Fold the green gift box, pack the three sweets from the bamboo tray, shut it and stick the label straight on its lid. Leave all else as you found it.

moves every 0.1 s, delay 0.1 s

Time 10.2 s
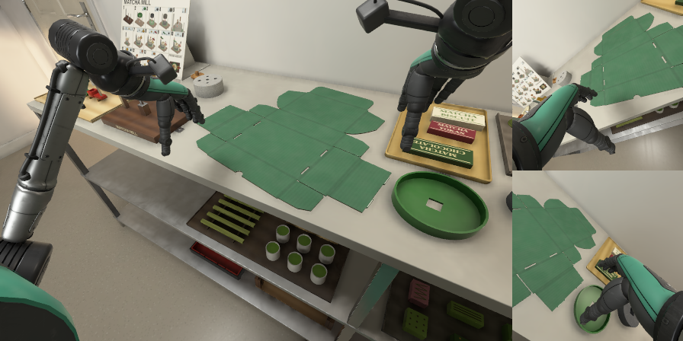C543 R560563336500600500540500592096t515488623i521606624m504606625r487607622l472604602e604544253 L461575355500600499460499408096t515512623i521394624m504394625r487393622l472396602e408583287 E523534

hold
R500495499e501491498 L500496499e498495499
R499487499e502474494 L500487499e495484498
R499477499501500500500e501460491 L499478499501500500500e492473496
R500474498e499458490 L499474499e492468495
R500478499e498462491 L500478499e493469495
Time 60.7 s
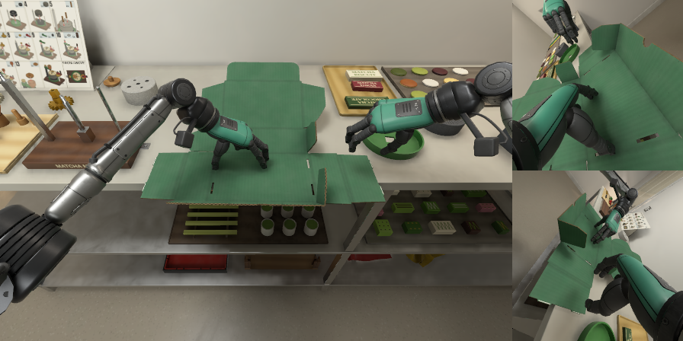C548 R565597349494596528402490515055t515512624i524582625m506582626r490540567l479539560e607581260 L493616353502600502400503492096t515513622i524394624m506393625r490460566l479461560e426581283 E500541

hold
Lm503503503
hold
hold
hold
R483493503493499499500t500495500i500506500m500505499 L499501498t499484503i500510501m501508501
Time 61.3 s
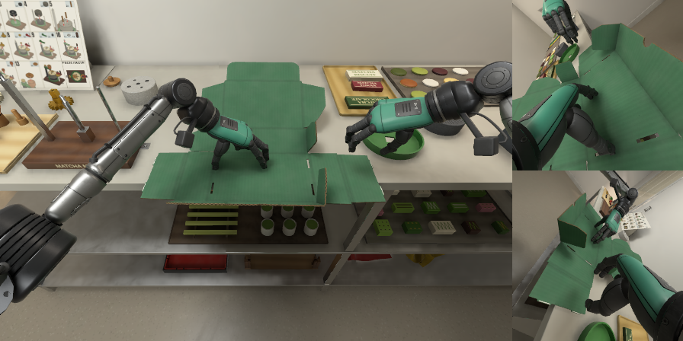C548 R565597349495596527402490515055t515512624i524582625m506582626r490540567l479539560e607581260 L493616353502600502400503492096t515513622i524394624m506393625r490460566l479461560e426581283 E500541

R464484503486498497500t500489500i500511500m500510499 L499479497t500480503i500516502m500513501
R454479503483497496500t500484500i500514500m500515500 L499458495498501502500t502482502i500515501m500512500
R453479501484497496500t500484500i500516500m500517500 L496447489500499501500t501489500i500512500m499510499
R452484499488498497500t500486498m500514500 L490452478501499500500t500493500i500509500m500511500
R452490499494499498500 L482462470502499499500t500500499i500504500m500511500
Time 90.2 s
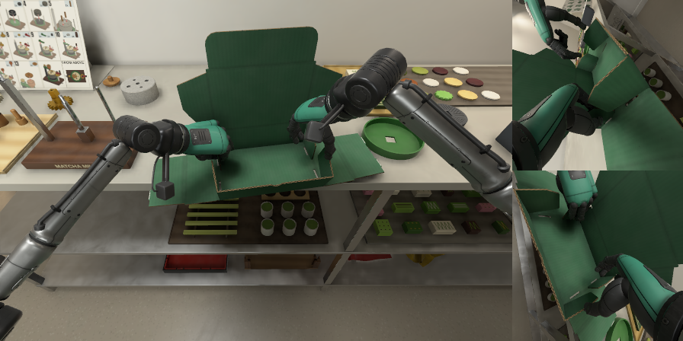C549 R534595348522596515431505572064t515508624i524587625m506586625r490540567l479539559e600576273 L481611355502587549404514478000t511461623i520450626m506449624r490457556l478459551e412593261 E500541

R502513509517487518500t502508500i500497500m500495500r500500499
R500513510514493517500t505518499i500492500m500491499r500500497l500500498
R499509511511496514500t502499500i500499500m500499500r500500499l500500501
R498506506509489510500i500502500m500502500r500500501l500500501
R500504501508478507500
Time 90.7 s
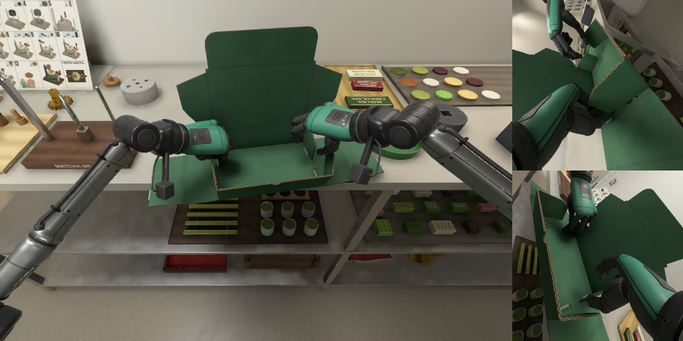C549 R533599353490589545419466549045t515518624i523579625m506579625r490540565l478539559e611578257 L481611355502587549404514478000t511461623i520450626m506449624r490457556l478459551e412593261 E500541

R502503498508471505500
R503501498508469505500
R500501498507474505500
R499500499504486503500
hold
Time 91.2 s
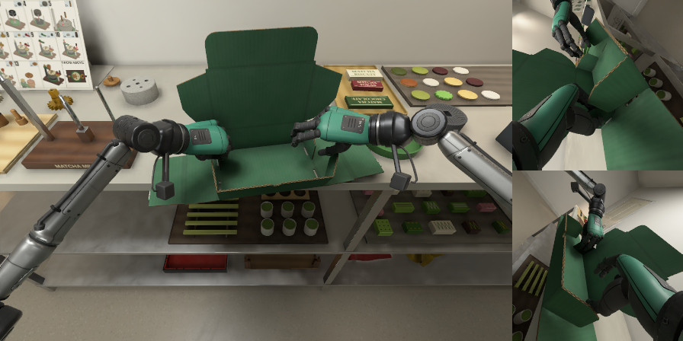C549 R533599352461580545411455503055t515512624i524582625m506582625r490540566l478539560e609579258 L481611355502587549404514478000t511461623i520450626m506449624r490457556l478459551e412593261 E500541

hold
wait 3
R499501501
hold
hold
R500501501
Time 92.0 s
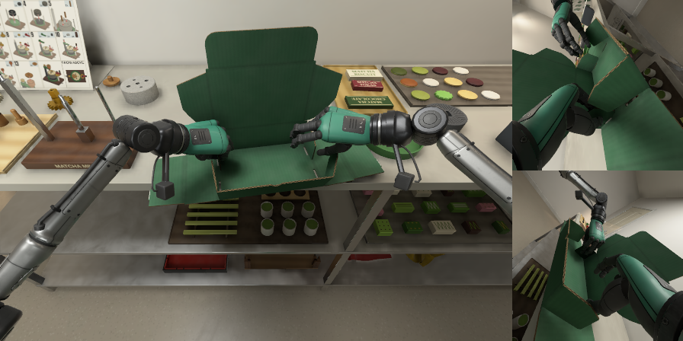C549 R533599351461580545411455502055t515512624i524582625m506582625r490540566l478539560e609579258 L481611355502587549404514478000t511461623i520450626m506449624r490457556l478459551e412593261 E500541

hold
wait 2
Re492510499
R499501502e484520497
Re479525496
Re476525497
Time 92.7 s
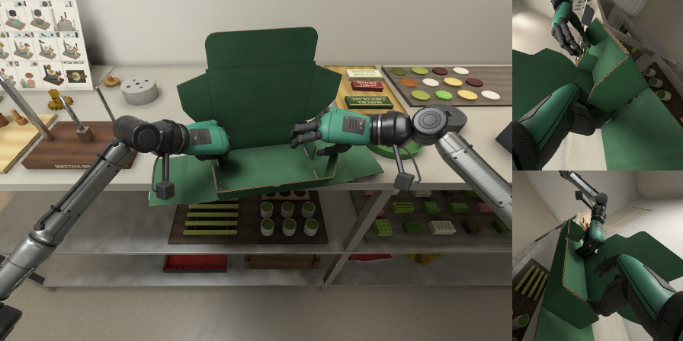C549 R532599351461580545411455502055t515512624i524582625m506582625r490540566l478539560e604586257 L481611355502587549403514478000t511461623i520450626m506449624r490457556l478459551e412593261 E500541

Re473524497
Re471523498
R500501502e474518499
Re485510500
R500501502
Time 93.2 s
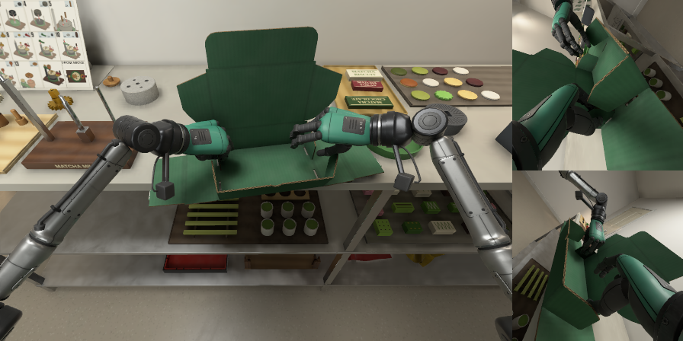C549 R533599351461580545411455502055t515512624i524582625m506582625r490540566l478539560e592596256 L481611355502587549404514478000t511461623i520450626m506449624r490457556l478459551e412593261 E500541

hold
hold
R503483503491505495500t500498500i500502500m500503500
R509469505483511490500t500492500i500508500m500508500
R524473508480514488500t500487500i500513500m500513500
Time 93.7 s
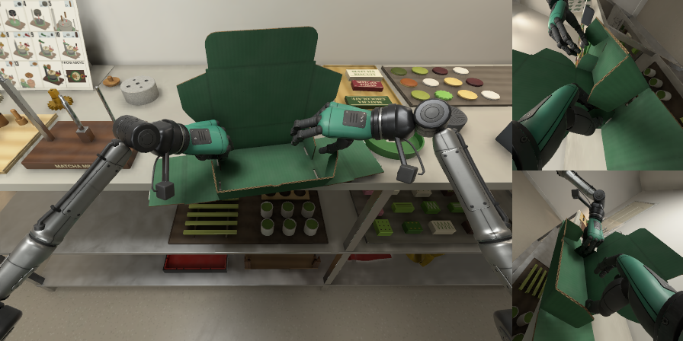C549 R534595352467585540409460510057t515511624i524583625m506583625r490540566l478539560e592594258 L481611355501587549404514478000t511461623i520450626m506449624r490457556l478459551e412593261 E500541

R538490511479515488500t500484500i500516500m500516500
R546498513479515489500t500487500i500508500m500512500
R546501513480514489500i500506500m500507500
R541503516481515489500
R535507520483518490500
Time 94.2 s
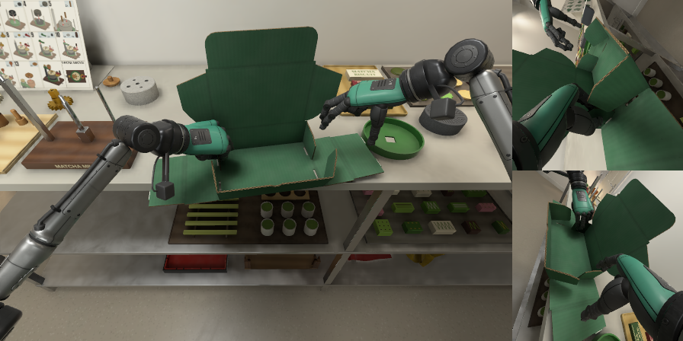C549 R557591356495600507412492547095t515492624i524602626m506601625r490540566l478539560e600578271 L481611355501587549403514478000t511461623i520450626m506449624r490457556l478459551e412593261 E500541

R523511526488522492500
R513515530492526494500
R507518533494527494500
R504521533495526494500
R502530525497520496500
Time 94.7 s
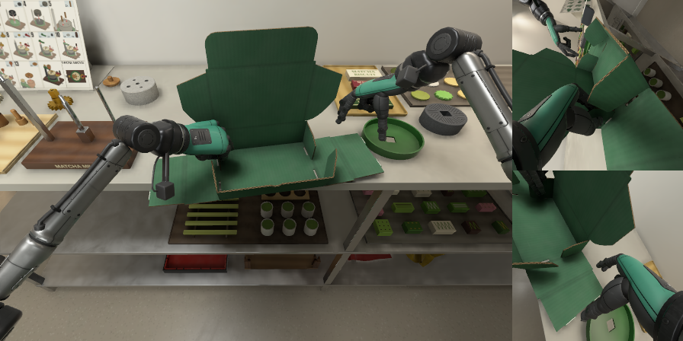C549 R566597368505599491438511578095t515492624i524602626m506602625r490540566l478539560e596574278 L481611355501587549403514478000t511461623i520450626m506449624r490457556l478459551e412593261 E500541

R501537516499512497500
R500532508
R499521504
R499515501501500500500
R499514500
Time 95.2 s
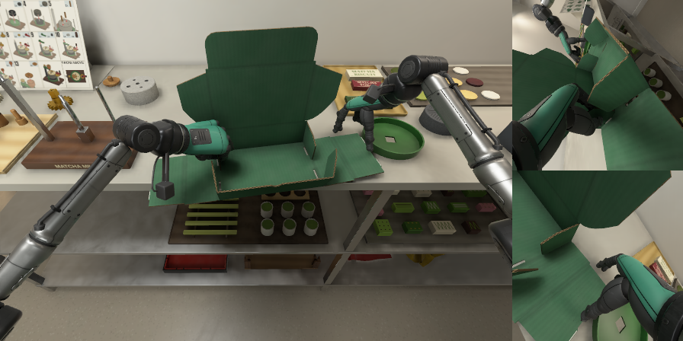C549 R567611374507599488451514586095t515492624i524602626m506602625r490540566l478539560e591575280 L481611355501587549403514478000t511461623i520450626m506449624r490457556l478459551e412593261 E500541

R500509497
R501504493
R502503488499502500500
R502503485499505500500
R502503483499506500500
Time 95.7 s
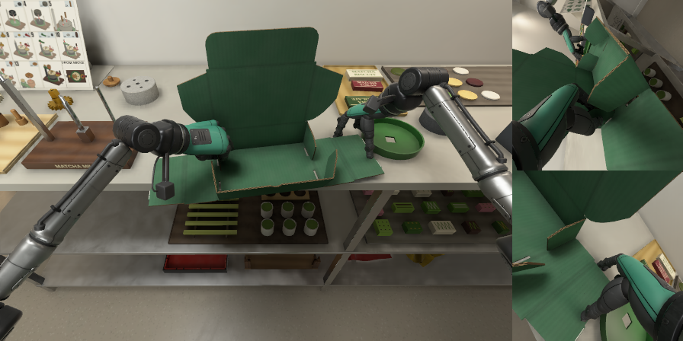C549 R567613370506599489453513587096t515492624i523603625m506603625r490540566l478539560e594578276 L481611355502587549403514478000t511461623i520450626m506449624r490457556l478459551e412593261 E500541

R502503482499505500500
R502503482498505500500m500498501
R501503483498505500500i501498500
R501503483498505500500i501497500
R501503482498506500500
